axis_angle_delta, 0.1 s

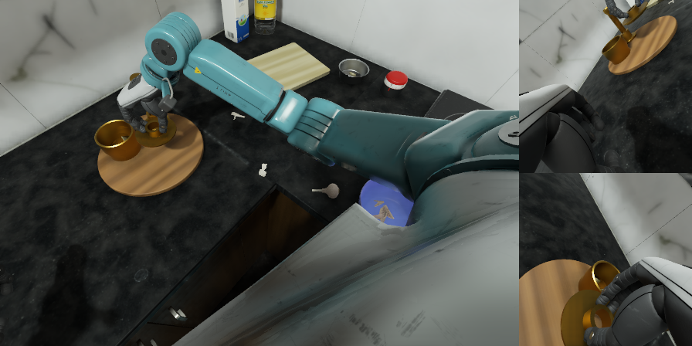R 576 -86 121, 1 -1 -100, 70 71 0, 29, tips 15 25 124, 21 68 125, 4 70 126. L 395 257 81, 16 -7 -98, -88 43 -17, 18, tips 17 -24 106, 17 -70 108, 6 -44 74. Base. Head -37 57. Camera 119 -42 542, 43 -32 -84, -60 -80 0

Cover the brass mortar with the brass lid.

right position: 2.0 2.4 0.2; rotation: 0.58 -0.51 0.64 0.3; gripper: 1.4; thumb: 0.2 2.5 -0.8; index: -0.1 -1.6 -0.5; middle: 0.0 -1.0 -0.3
left gripper: 1.8; thumb: 0.0 0.0 0.0; index: 0.0 0.0 -0.1; middle: 0.0 0.0 0.0
base: 0.0 0.0 0.0
